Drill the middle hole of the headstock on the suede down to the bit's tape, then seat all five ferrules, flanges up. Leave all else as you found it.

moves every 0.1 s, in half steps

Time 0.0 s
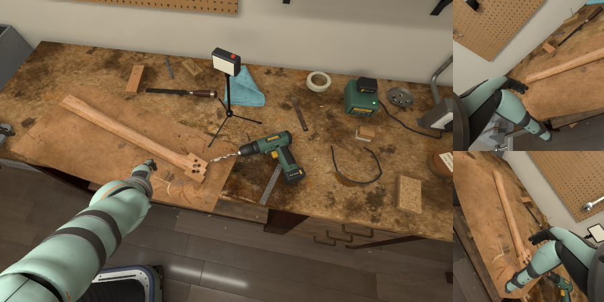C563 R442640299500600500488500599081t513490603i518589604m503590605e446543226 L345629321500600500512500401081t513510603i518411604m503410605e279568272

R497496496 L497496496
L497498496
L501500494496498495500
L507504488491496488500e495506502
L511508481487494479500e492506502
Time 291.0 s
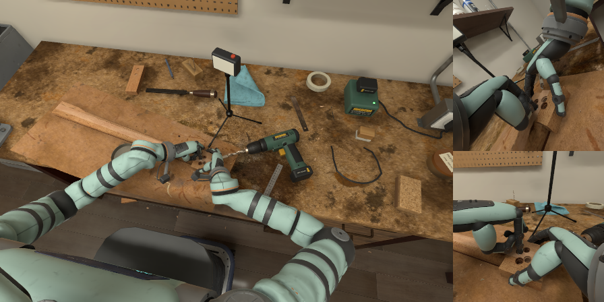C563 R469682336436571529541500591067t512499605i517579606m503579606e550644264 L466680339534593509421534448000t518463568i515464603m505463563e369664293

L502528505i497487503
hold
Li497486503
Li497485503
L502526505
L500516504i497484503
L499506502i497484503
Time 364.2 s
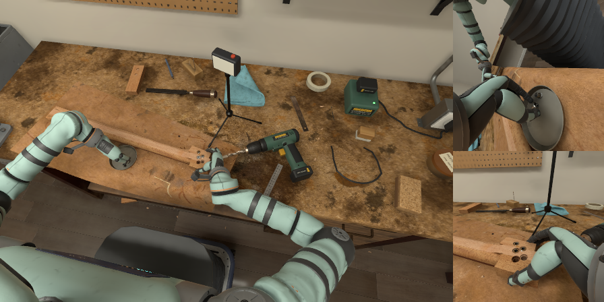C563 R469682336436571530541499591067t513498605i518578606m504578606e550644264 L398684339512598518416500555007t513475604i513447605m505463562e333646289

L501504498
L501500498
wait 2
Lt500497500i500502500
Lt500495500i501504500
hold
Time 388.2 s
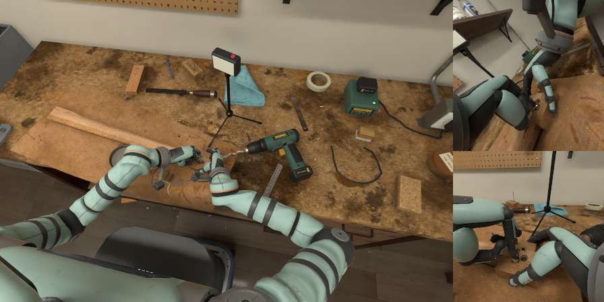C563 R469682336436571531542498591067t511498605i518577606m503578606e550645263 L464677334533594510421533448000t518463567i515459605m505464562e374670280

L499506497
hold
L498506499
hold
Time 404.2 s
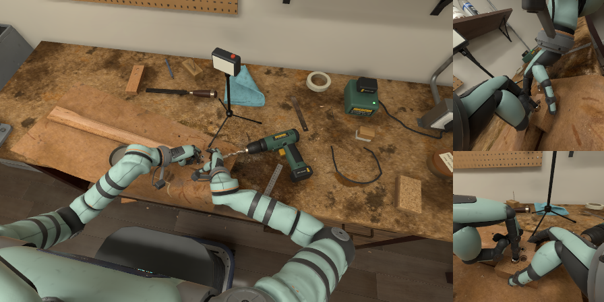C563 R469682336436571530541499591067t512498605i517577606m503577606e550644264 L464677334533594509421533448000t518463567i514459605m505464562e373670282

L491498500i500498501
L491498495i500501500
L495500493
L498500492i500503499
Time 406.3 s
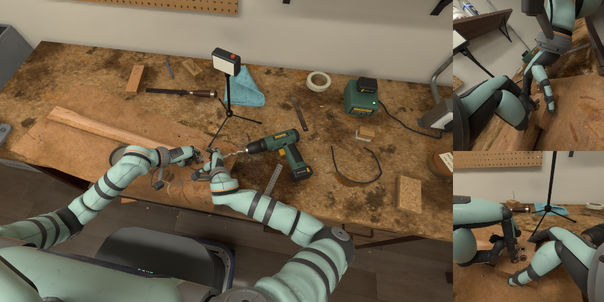C563 R469682336436571530541499591067t513498605i518577606m503577605e550644264 L463677334533594509421533448000t518463567i515460605m505464562e373670281

Li500501500
hold
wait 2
L498502499
L498504499
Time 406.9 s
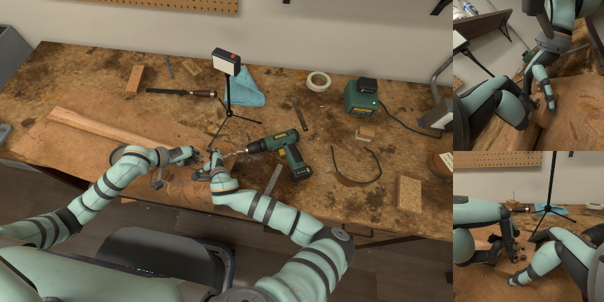C563 R469682336436571530541499591067t512498605i518577606m503577605e550644264 L463677334533594509421533448000t518463567i515461604m505464562e372670281

L498506499
Li500499500
hold
hold
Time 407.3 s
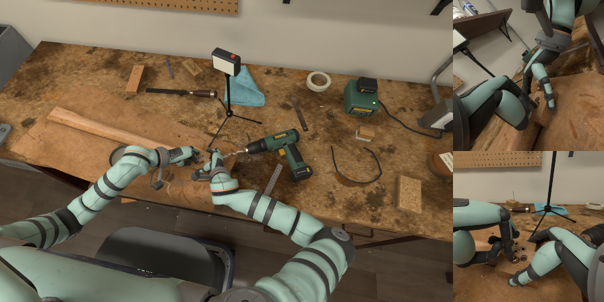C563 R469682336436571530541499591067t512498605i518577606m502577605e550644264 L463678334533594509421533448000t518463567i515462604m505464562e372670281

L499498497i500499500
L501492498
L503492499
L505496498i499497501
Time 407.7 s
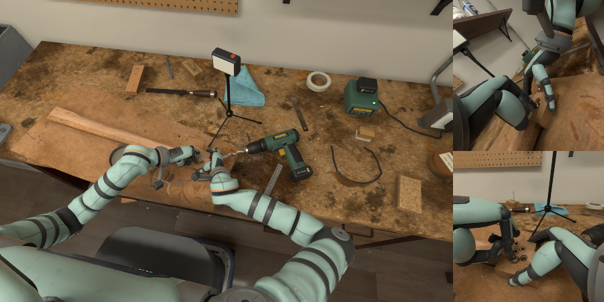C563 R469682336436571530541499591067t512498605i518577606m502577605e550644264 L463677334533594509421533448000t518463568i515462604m505464562e372670281

L504502497
L501504498i499496501
L499508497i500498501
L498508499i500498501
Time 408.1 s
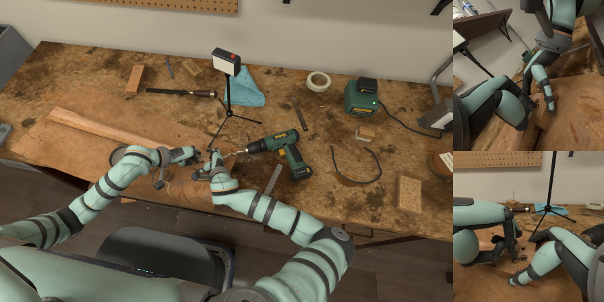C563 R469682336436571530541499591067t512498605i518577606m502578605e550644264 L464678334533594509421533448000t518463568i515461604m505464562e373670281

L498508499
Rt503526500i499483500m501491500 Li499498501
hold
hold
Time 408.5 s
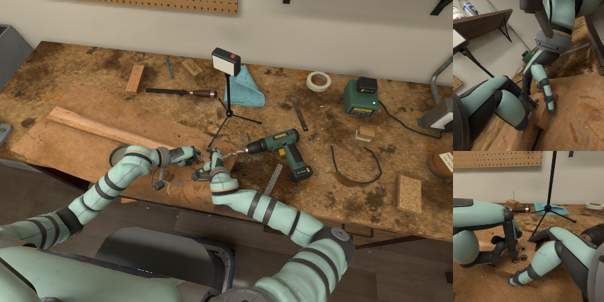C563 R469682336436571530541499591067t512498605i517577606m503578606e550644264 L464678334534594509421533448000t518463567i514460605m505464562e373670281

L498512499
L500514500
L500514500i499497501
Rt502528499i500483500m501491499 Li499497501e507504492
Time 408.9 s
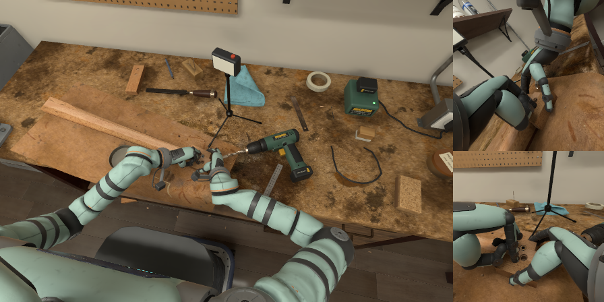C563 R469683336436571530542499591067t512499605i517578606m502579606e550645264 L464679334534594509421534448000t518463567i515461604m505464562e373670281

hold
hold
hold
L500512500
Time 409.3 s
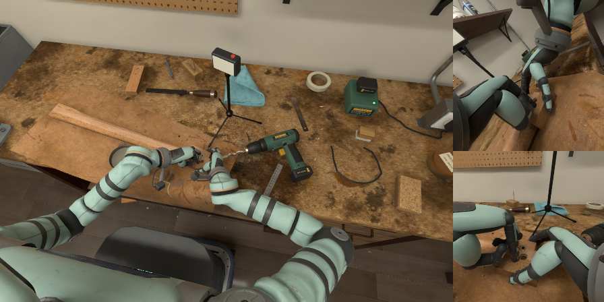C563 R469682336436571530542499591067t512500605i517579606m503580606e550645264 L464679334534594510421533448000t518463567i515460604m505464562e373670280

L500514500
hold
Li499496501
L500514500
hold
Li499495501
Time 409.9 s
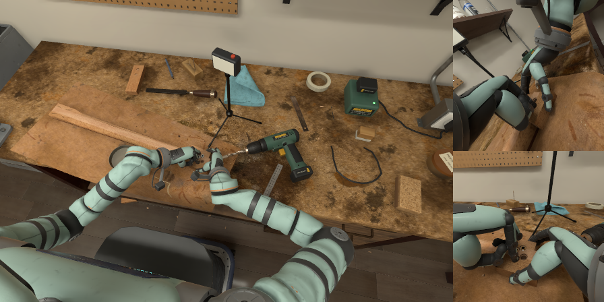C563 R469682336436571530541499591067t512500605i517579606m503580606e550645264 L464679334534594510421534448000t518463567i515461604m505464562e373670280

L500516500i499496501
L500520500
Li499496501
hold
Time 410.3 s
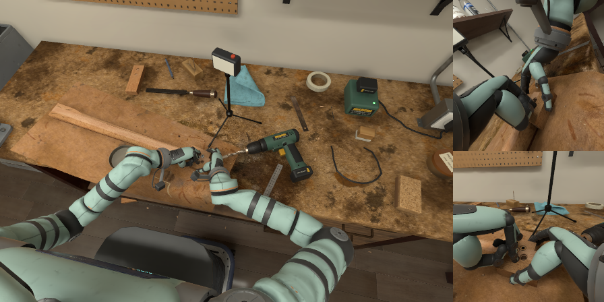C563 R469683336436571530542499591066t511501605i517579606m503580606e550645264 L464680334534593510422534448000t518463567i515461604m505464562e373670280

hold
L500514500
L500512500
L501510498
L499508497
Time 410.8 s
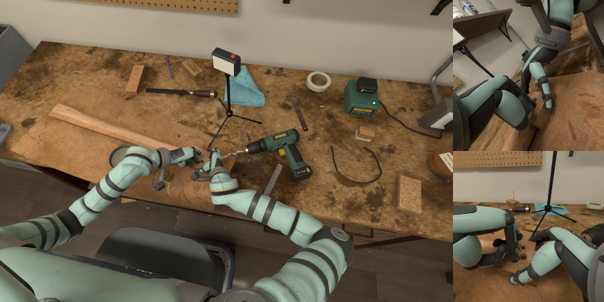C563 R469682336436571530541499591067t511500605i517579606m503580606e550645264 L464679334534594510421534448000t518463568i515461604m505464562e373670280

L498506499
L500504500i499495501
L501504498i499495501
L499500497i499495501
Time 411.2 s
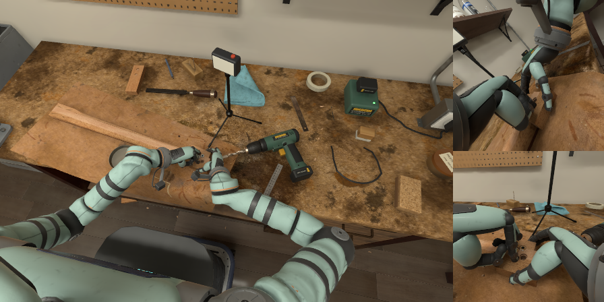C563 R469682336436571529541500591067t512500605i517579606m503580606e550644264 L464679334533594509421533448000t518463568i515461604m505464562e373670280

L499492497
L499482497i499494501
L493466496i499496501
L484450496i500499500
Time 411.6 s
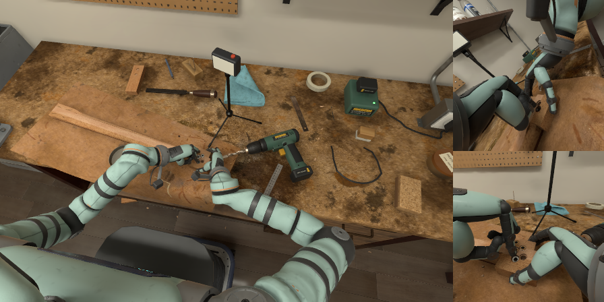C563 R469682336436571529541500591067t512500605i517579606m503580606e550644264 L463674334533594509421533448000t518463567i514459605m505464562e373670281

L463444497i500501500
L446446502
L461466501
hold
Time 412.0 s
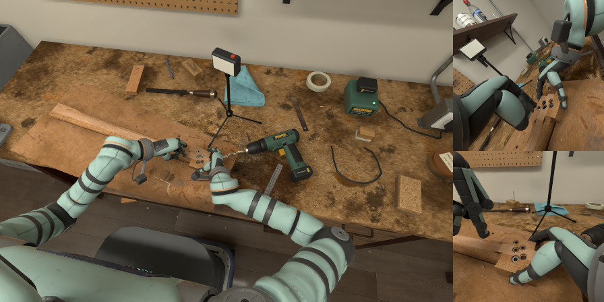C563 R469682336436571529541499591067t512500605i517579606m503580606e550644264 L455666334533594509421533448000t518463567i514460605m505464562e367668285

hold
Ri501482500m499490499
hold
hold
hold
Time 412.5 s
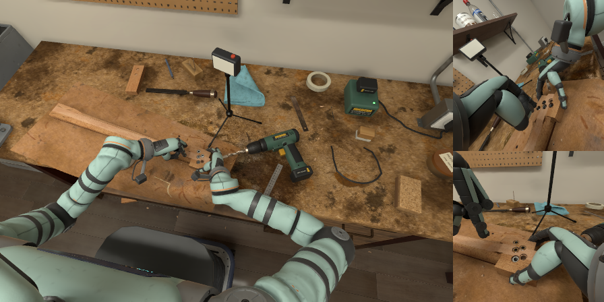C563 R469682336436571529541499591067t512500605i517579606m502580605e550644264 L455666334533594509421533448000t518463567i514460605m505464562e367668285

hold
Lt500499502i500497501
Lt499501515i498485503
Lt498516532i498468503
Lt496536533i498459499
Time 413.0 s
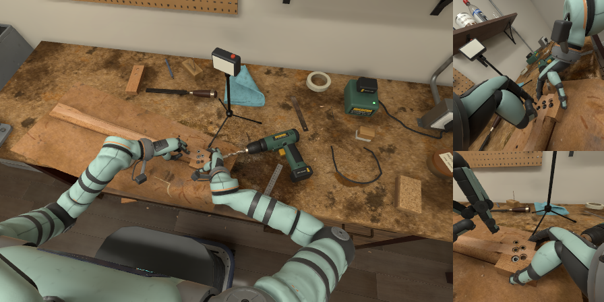C563 R469682336436571529541500591067t512500605i517579606m502580605e550644264 L455666334533594509421533448006t516470592i512438608m505464562e367668285

Lt496544520i500465496
hold
Lt499517498
hold
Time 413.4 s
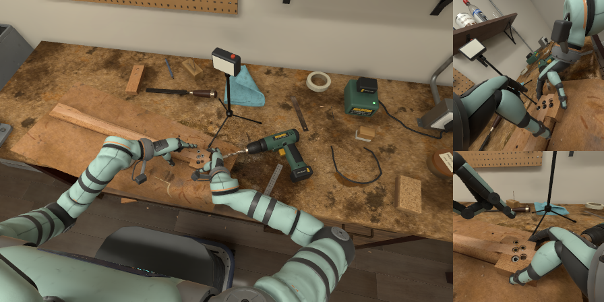C563 R469682336436571529541499591067t512500605i517579606m502580605e550644264 L455666334533594509421533448057t513509604i513413605m505464562e367668285

Lt500503499
hold
L485498498503500504500t500490502i500505501
L456502496509502512500t500484502i500511501
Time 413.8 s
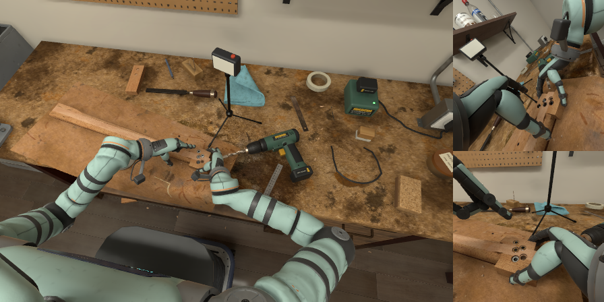C563 R469682336436571529541500591067t512500605i517579606m502580605e550644264 L452666334531595511420532449052t513505604i513417606m505464562e366667285

L436506496513504519500t500485501i500512500e453492490
L429508497513504519500t500490500
L430508498513504519500t500491499i500507499
L431508496513504521500t500488500i500511500
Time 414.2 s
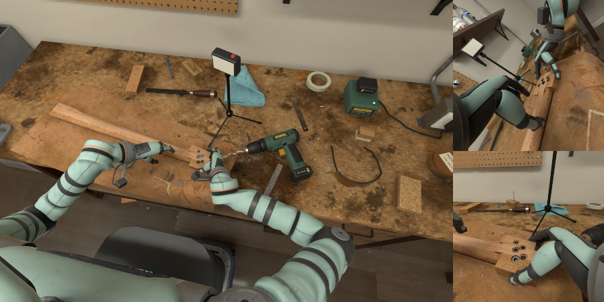C563 R469682336436571529541499591067t512500605i517579606m502580605e550644264 L436668334517597520415525454031t513490605i513429605m505464562e355665282

L431508496513502521500t500488500i500513500
L430510498513502521500t500490500i500512500
L430510498514504519500t500491500i500510500e449482476
L433508497513504519500t500497500i500505500e454482472
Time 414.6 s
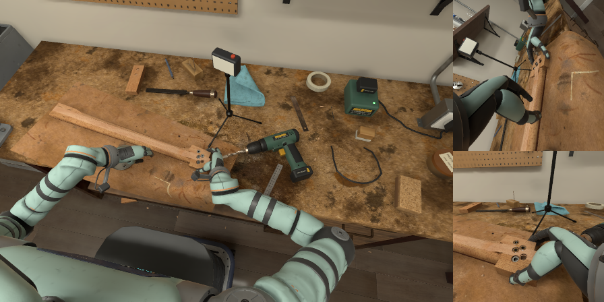C563 R469682336436571529541500591067t512500605i517579606m502580605e550644264 L420671334503595530410516458012t513478605i513444606m505464562e342661277

L437510497511502518500t500496500i500504500
L445510496511502518500t501489497i502511497
L452510496510502515500t500499500i500502500
L456512496509502512500t500501500
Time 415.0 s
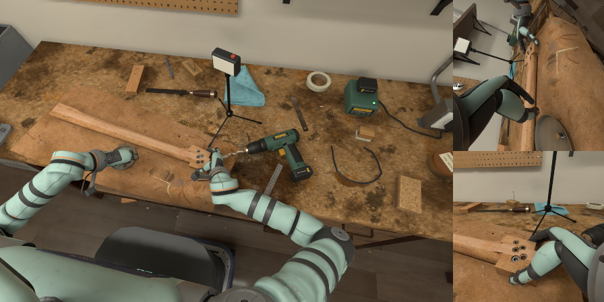C563 R469682336436571529541499591067t512500605i517579606m502580605e550644264 L408674334492593537408508461004t513473604i514450605m505464562e334656271

L460512498508502511500
Rt501526499m501490499 L463512497508502511500i499498500
L463512497508502511500
L463512496508502511500
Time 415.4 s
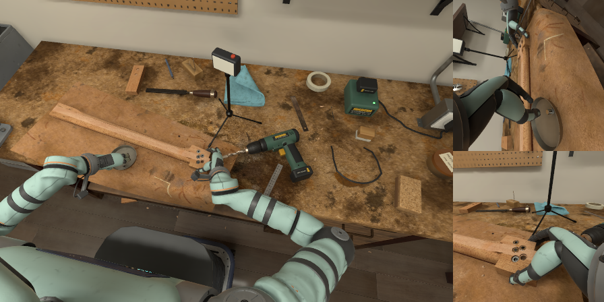C563 R469682336436571530541499591067t512500605i518579606m503580605e550644264 L399677334485589543407502463007t513475604i513447605m505464562e328653265

L471508498504500509500
L488502498503500504500
hold
hold
hold
